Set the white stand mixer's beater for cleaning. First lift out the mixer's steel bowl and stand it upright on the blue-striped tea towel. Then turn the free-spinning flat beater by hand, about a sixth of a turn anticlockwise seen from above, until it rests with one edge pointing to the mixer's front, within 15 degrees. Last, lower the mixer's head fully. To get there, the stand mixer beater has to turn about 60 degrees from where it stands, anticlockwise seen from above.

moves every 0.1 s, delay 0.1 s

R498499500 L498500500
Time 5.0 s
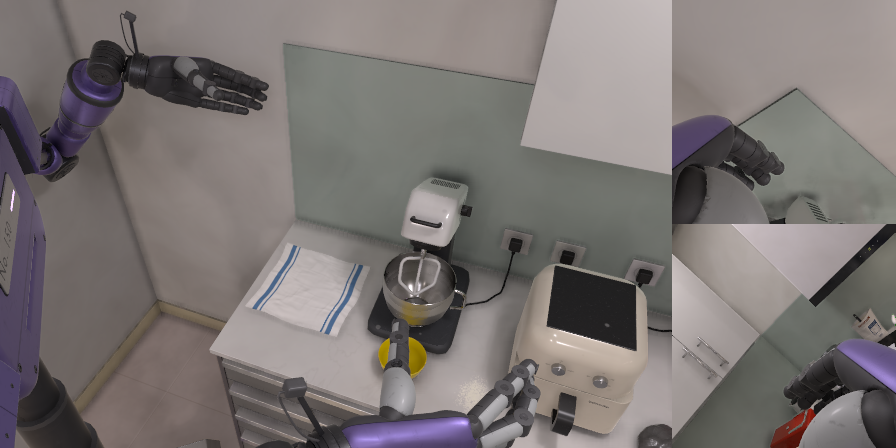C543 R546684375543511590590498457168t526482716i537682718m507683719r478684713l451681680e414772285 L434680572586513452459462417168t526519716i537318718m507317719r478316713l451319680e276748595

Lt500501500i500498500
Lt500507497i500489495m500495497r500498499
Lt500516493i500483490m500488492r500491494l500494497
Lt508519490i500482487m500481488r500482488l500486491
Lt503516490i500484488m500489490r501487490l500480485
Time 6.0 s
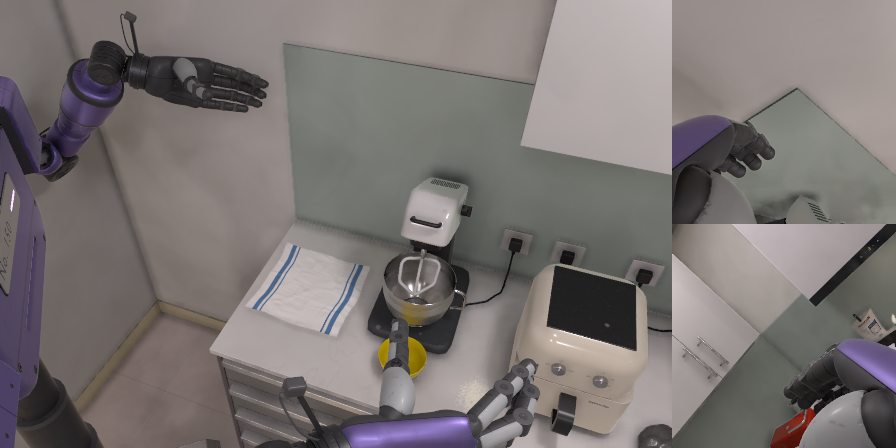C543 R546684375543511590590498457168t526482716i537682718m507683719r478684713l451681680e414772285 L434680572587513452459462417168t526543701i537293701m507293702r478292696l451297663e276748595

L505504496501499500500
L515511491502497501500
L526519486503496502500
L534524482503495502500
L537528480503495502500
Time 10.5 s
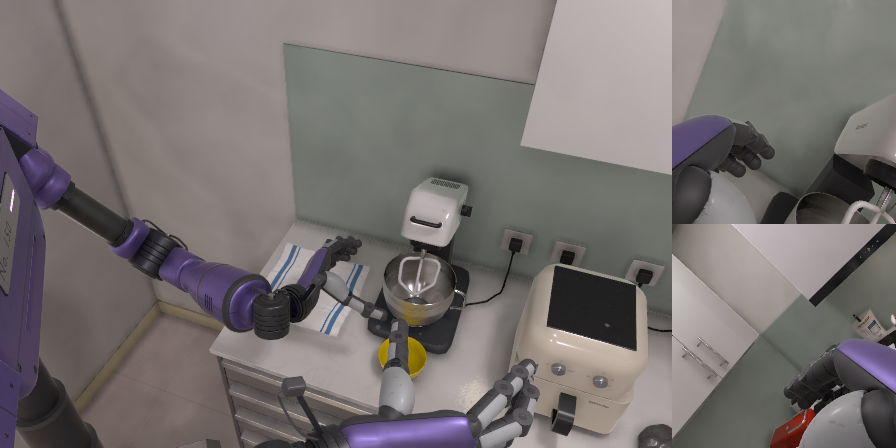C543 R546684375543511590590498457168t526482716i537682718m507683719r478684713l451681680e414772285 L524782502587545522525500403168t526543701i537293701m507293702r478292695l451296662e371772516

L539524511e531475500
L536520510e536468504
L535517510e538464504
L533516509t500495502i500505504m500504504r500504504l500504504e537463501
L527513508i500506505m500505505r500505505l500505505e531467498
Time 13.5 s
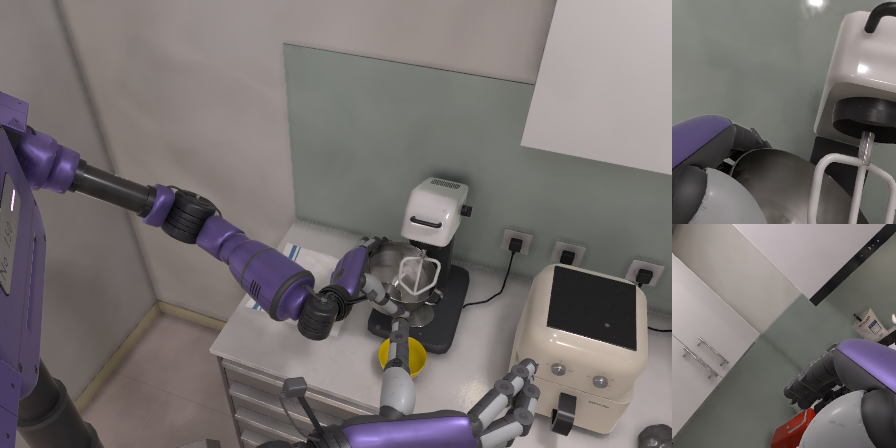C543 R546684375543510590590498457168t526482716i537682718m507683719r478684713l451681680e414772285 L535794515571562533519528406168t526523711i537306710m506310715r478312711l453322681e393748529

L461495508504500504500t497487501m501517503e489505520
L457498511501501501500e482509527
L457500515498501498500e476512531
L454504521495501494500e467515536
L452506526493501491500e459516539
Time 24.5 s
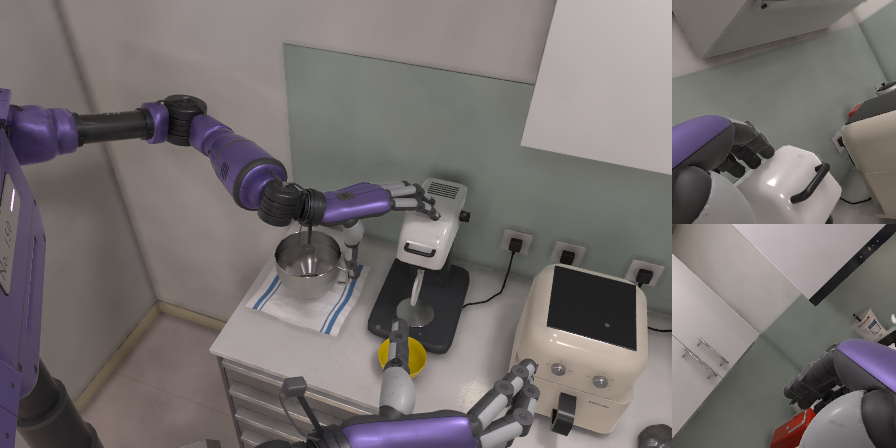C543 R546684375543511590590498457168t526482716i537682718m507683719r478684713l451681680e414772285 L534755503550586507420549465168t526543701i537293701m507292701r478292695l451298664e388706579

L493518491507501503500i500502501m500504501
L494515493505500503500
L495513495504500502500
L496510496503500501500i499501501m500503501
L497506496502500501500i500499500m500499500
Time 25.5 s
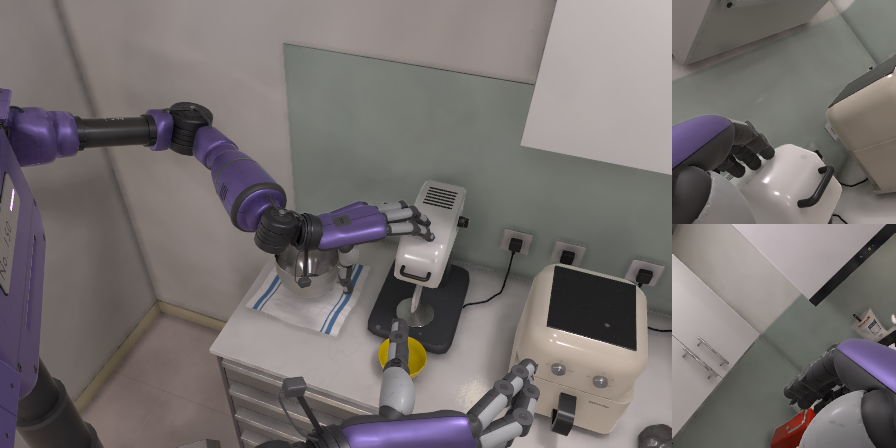C543 R546684375543511590590498457168t526482716i537682718m507683719r478684713l451681680e414772285 L531764500548586517419550471168t525543701i537293701m507293702r478292695l451298664e391709574

L496488498e505492498
L492478497
L485470495
L474469490
L464472486e501490503
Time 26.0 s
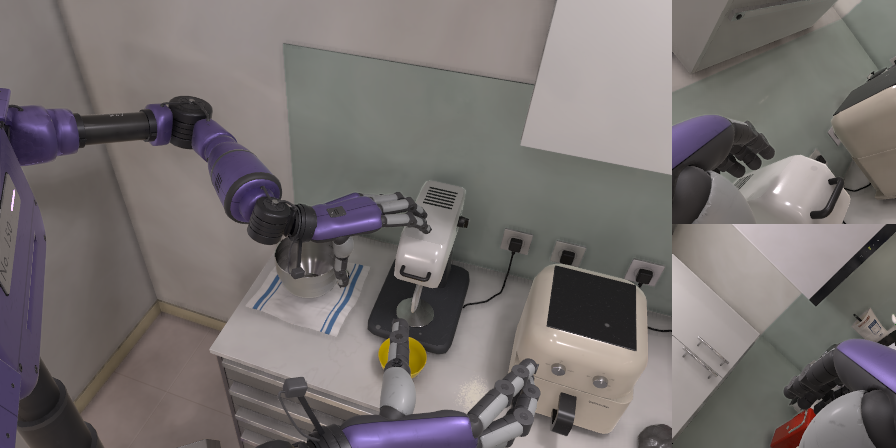C543 R546684375543510590590498457168t526482716i537682718m507683719r478684713l451681680e414772285 L525753498548586516419550471168t525543701i537293701m507293702r478292695l451298664e391704577

L458477485e500492503
L457481485e500495502
L461485485e502497499
L467487487e503497498
L476491490
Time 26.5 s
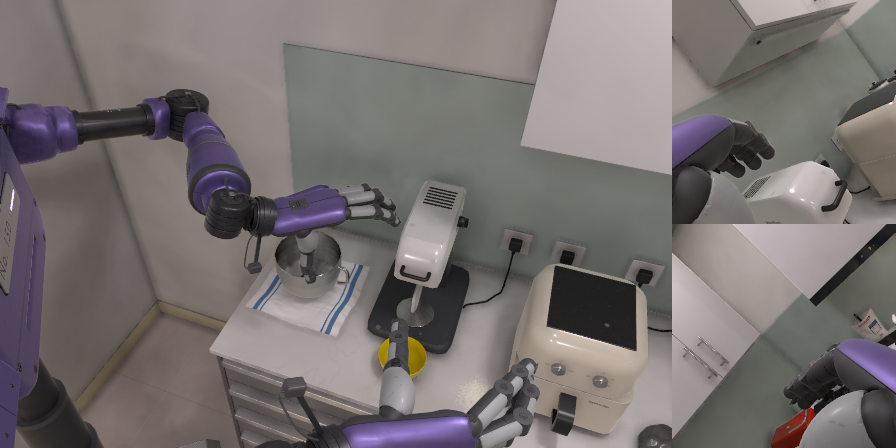C543 R546684375543510590590498457168t526482716i537682718m507683719r478684713l451681680e414772285 L504743490549586516420552471168t525543701i537293701m507293702r478292695l451298664e389701580

L485494494
L493497497
L497499498
hold
hold
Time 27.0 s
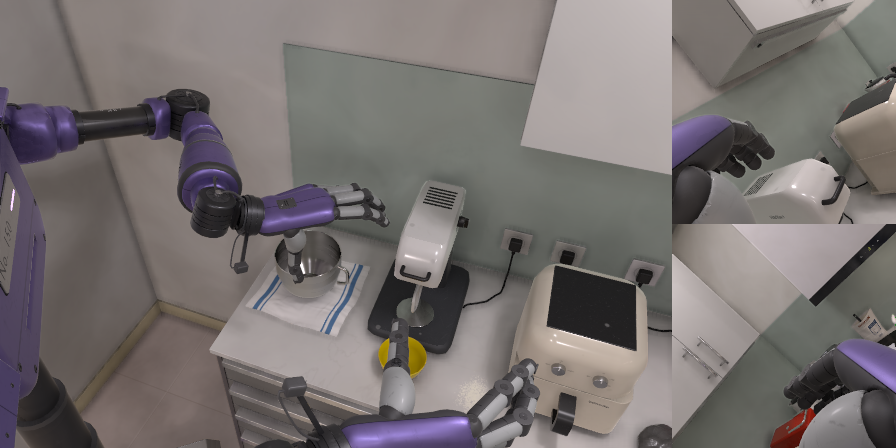C543 R546684375543511590590498457168t526482716i537682718m507683719r478684713l451681680e414772285 L501742489547587517418550471168t525543701i537293701m507293702r478292695l451298664e390701579

hold
hold
hold
hold
hold
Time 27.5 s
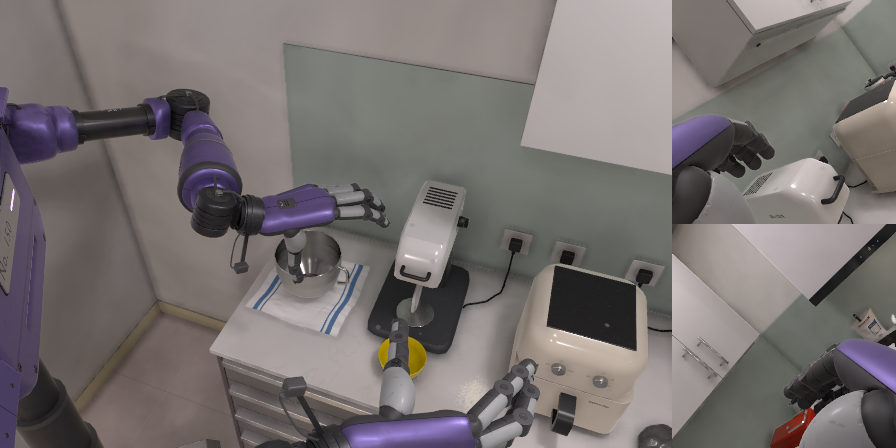C543 R546684375543511590590498457168t526482716i537682718m507683719r478684713l451681680e414772285 L501742489547587517418550471168t525543701i537293701m507293702r478292695l451298664e390701579

hold
hold
hold
hold
hold
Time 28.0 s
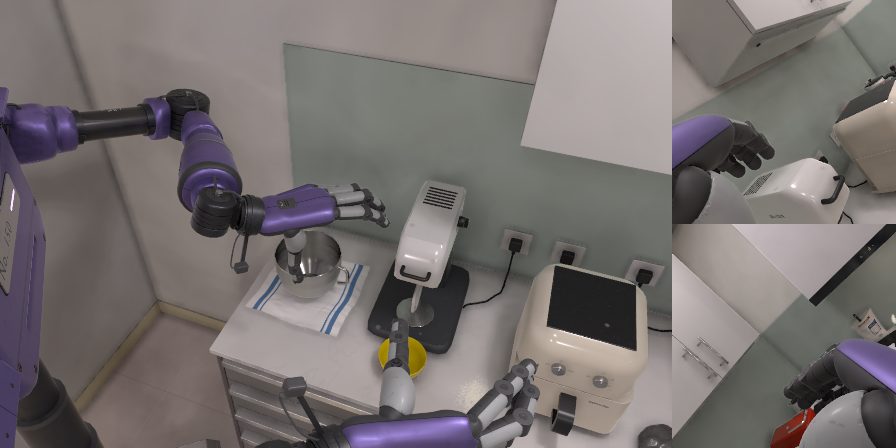C543 R546684375543511590590498457168t526482716i537682718m507683719r478684713l451681680e414772285 L501742489547587517418550471168t525543701i537293701m507293702r478292695l451298664e390701579

hold
hold
hold
hold
hold
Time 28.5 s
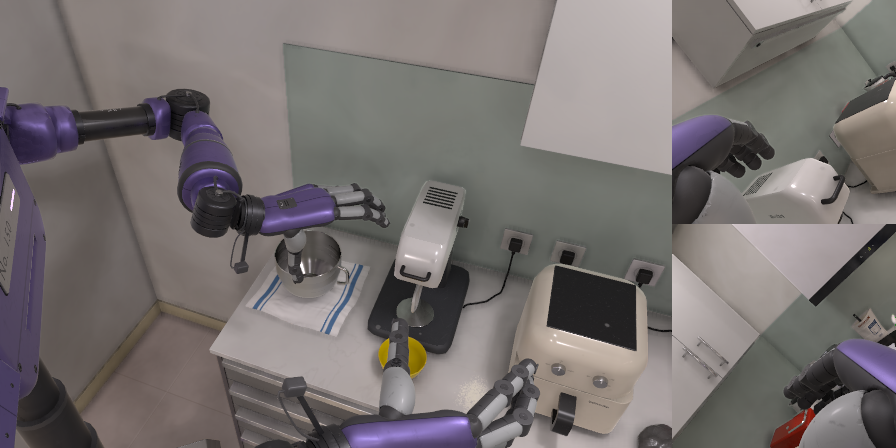C543 R546684375543511590590498457168t526482716i537682718m507683719r478684713l451681680e414772285 L501742489547587517418550471168t525543701i537293701m507293702r478292695l451298664e390701579

done
